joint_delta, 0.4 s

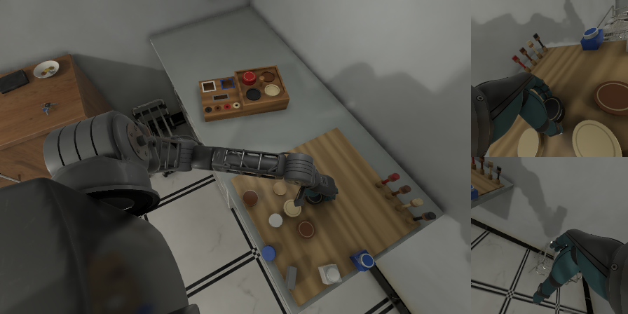R joints -54 54 47 131 58 -57 14, 367 -465 928, 0 0 -100, 100 0 0, 96, tips 15 -12 123, 21 106 124, 4 106 125, -13 107 122. L joints 6 27 -26 109 19 -65 12, 501 160 790, 1 0 -100, -94 35 -1, 67, tips 16 -5 125, 24 -87 126, 7 -87 126, -10 -41 60. Torso joints 358. Base. Head 72 64. Camera 179 59 1501, 14 42 -90, 95 -31 0

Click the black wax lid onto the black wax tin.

Ri500500500m500500500r500500500 L503504504516505484502498t500499500i500500500m500500500r500500506 B500500500 E499500
